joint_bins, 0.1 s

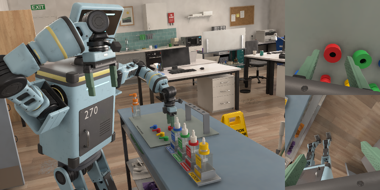R joints 146 50 -96 101 -55 112 -124, 361 -269 1335, 0 0 -100, 0 -100 0, 110. L joints 82 101 -101 120 -102 64 -114, 242 511 901, -1 0 -100, 70 -71 0, 52. Torso joints 505. Base. Camera 886 -922 1515, -49 84 -25, 87 48 -9

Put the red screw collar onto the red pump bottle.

128 128 128 128 128 128 128 255 125 125 126 126 126 123 130 120 128 128 128 128
